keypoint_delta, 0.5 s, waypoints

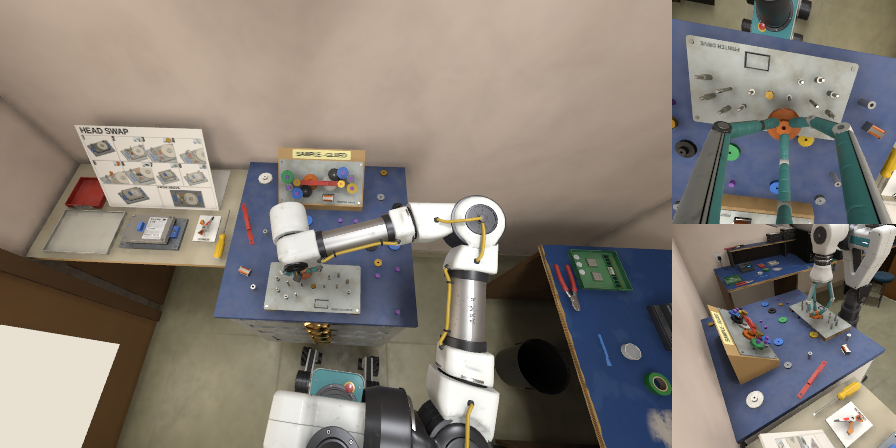R -101 831 296, 0 100 1, -91 -1 41, 17, tips 0 -15 199, 12 8 199, -13 9 199. Base. Camera 905, 0 88 47, 100 0 0

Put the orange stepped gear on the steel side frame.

R492506461486500505514501493t500509497i490493496m511492496 B500500500
